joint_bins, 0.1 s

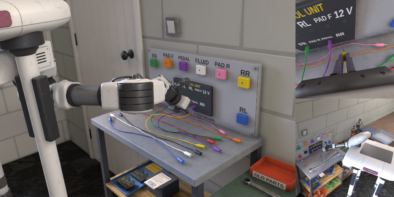R joints 92 96 -103 117 -132 50 66, 743 -299 68, 66 -25 -71, -36 -93 0, 11. Torso joints 592. Camera -343 -784 572, 79 51 -34, 52 -85 -7

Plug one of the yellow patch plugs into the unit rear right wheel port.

124 130 128 122 131 126 127 0 127
